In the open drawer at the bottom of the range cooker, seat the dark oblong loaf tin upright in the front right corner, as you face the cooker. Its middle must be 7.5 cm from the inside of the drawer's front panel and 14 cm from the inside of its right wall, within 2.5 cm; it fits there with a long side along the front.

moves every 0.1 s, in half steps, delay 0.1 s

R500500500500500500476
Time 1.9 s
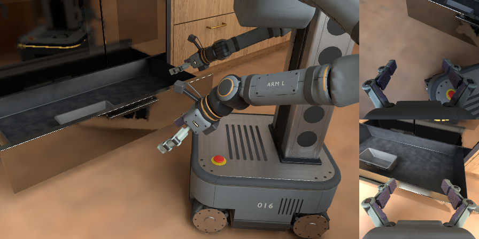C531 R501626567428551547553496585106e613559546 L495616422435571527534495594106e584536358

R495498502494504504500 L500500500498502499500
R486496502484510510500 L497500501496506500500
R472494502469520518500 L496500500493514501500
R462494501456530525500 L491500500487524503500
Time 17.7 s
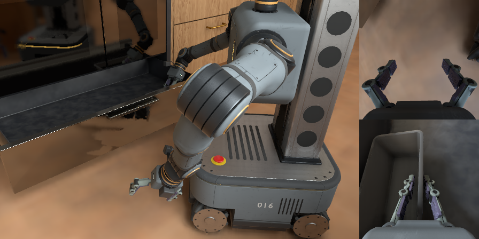C531 R485679608455570444434516574029e566598596 L482669422457584533590538519106e514555357

hold
R498494499
R494478499498498499500
R488456496496496498500
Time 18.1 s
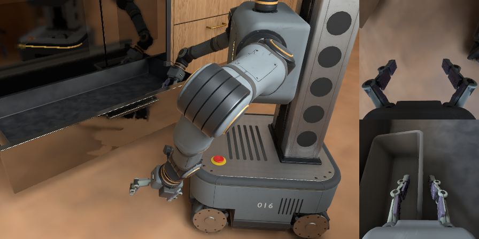C531 R485679608455570444434516574048e566598596 L482669422457584533590538519106e514555357

R480430494494492499500
R474410489492490498500
R473398477487484498500
R477392461481480497500
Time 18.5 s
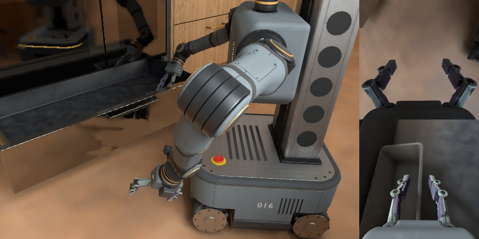C531 R482671607457569441432518571048e564593599 L482669422457584533590538519106e514555357

R483394444476476499500
R490396432471472499500
R494402428470472501500
R496408428470472501500
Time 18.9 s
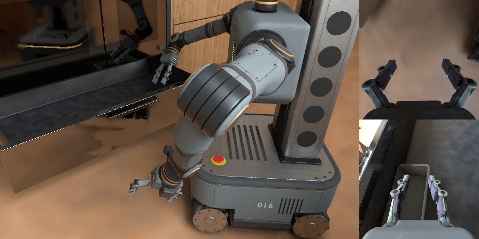C531 R479655600465562430425526561048e562585601 L482669422457584533590538519106e514555357

R497416436472476502500
R500428444477478502500
R499450462483486503500
hold
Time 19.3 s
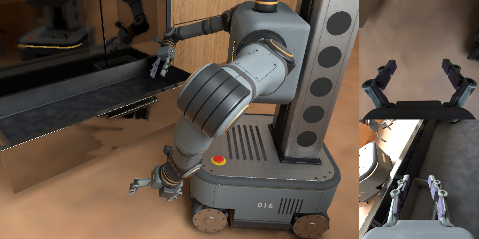C531 R478642590475551418418534546048e560585602 L482669422457584533590538519106e514555357

hold
R502494496
hold
hold
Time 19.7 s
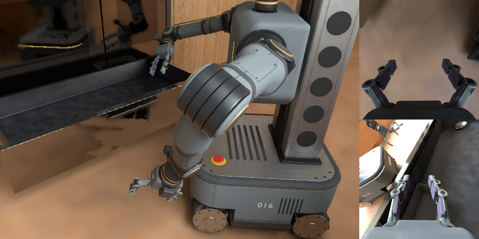C531 R478639587478548415416535542048e559585602 L482669422457584533590538519106e514555357

hold
hold
hold
hold
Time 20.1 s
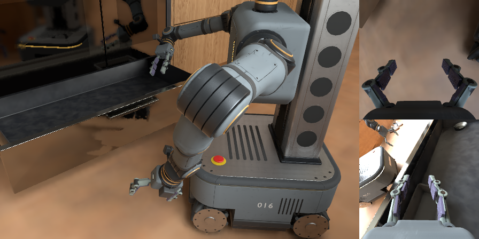C531 R478639587478547415416535542048e559585602 L482669422457584533590538519106e514555357

hold
hold
hold
hold
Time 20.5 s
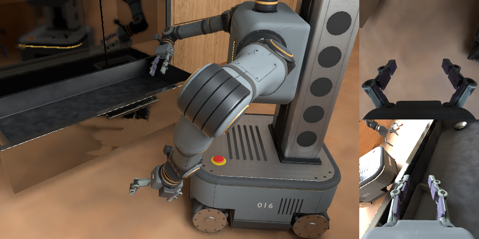C531 R478639587478547415416535542048e559585602 L482669422457584533590538519106e514555357

done
